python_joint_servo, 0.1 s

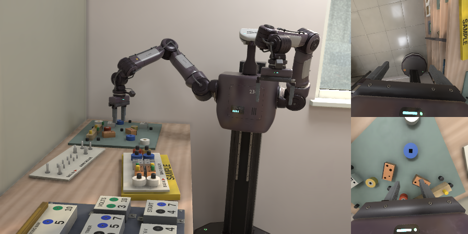R joints 28 136 -53 103 -65 35 4, 218 -619 101, 0 1 -100, 97 -26 0, 53. L joints 157 5 -143 75 -84 72 130, 493 137 318, 0 0 -100, 0 -100 0, 110. Torso joints 612. Base. Camera 1984 175 560, -94 -26 -22, -28 96 5
right.servo_j([0.497, 2.374, -0.925, 1.799, -1.142, 0.612, 0.077])
right.gripper.move(0.053)
left.servo_j([2.732, 0.086, -2.496, 1.316, -1.463, 1.261, 2.267])
left.gripper.move(0.110)
torso.move(0.612)
base.move(0.000, 0.000, 0.000)

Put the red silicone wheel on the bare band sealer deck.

right.servo_j([0.444, 2.366, -1.017, 1.653, -1.090, 0.670, -0.201])
left.servo_j([2.731, 0.086, -2.495, 1.316, -1.462, 1.260, 2.268])
